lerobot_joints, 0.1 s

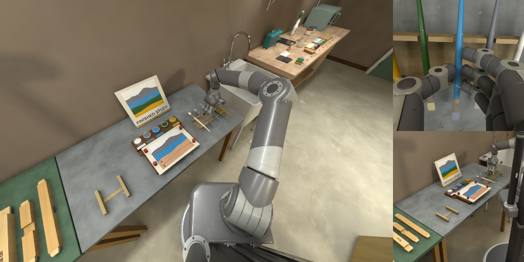R joints 26 61 54 76 -68 81 -125, 706 65 66, -5 6 -100, -67 74 8, 5, tips 0 -16 174, 30 12 177, 0 13 178, -30 13 178. Torso joints 769. Base. Camera 13 158 778, 58 1 -81, 2 -100 0
{"j1.pos": 25.6, "j2.pos": 61.2, "j3.pos": 53.5, "j4.pos": 75.7, "j5.pos": -68.2, "j6.pos": 80.8, "j7.pos": -125.1, "grip.pos": 3, "thumb_x.pos": 0.0, "thumb_y.pos": -15.5, "thumb_z.pos": 174.5, "index_x.pos": 30.3, "index_y.pos": 12.1, "index_z.pos": 177.4, "middle_x.pos": 0.0, "middle_y.pos": 12.8, "middle_z.pos": 177.6, "ring_x.pos": -30.3, "ring_y.pos": 13.0, "ring_z.pos": 177.6, "t1.pos": 768.8, "forward.pos": 0.0, "left.pos": 0.0, "turn_left.pos": 0.0}

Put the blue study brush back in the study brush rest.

{"j1.pos": 25.5, "j2.pos": 61.7, "j3.pos": 53.2, "j4.pos": 75.8, "j5.pos": -68.2, "j6.pos": 80.1, "j7.pos": -124.7, "grip.pos": 0, "thumb_x.pos": 0.0, "thumb_y.pos": 20.6, "thumb_z.pos": 153.4, "index_x.pos": 30.3, "index_y.pos": -9.1, "index_z.pos": 167.2, "middle_x.pos": 0.0, "middle_y.pos": -11.0, "middle_z.pos": 165.7, "ring_x.pos": -30.3, "ring_y.pos": -14.5, "ring_z.pos": 163.3, "t1.pos": 768.7, "forward.pos": 0.2, "left.pos": 0.0, "turn_left.pos": 0.0}
